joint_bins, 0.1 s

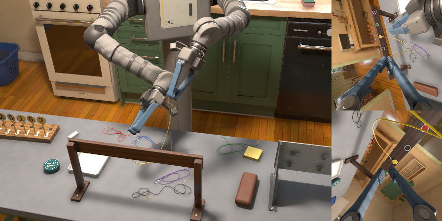R joints 94 29 -116 89 54 -109 13, 753 -305 1035, 77 -60 -23, 57 47 67, 13. L joints 93 -4 -68 42 102 -69 93, 765 -163 1165, 44 -60 -66, -32 58 -74, 0. Camera 1907 -356 1965, -79 12 -60, 18 98 -5

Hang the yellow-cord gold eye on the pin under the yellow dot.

126 137 135 143 126 135 152 27 128 128 128 128 128 128 128 0
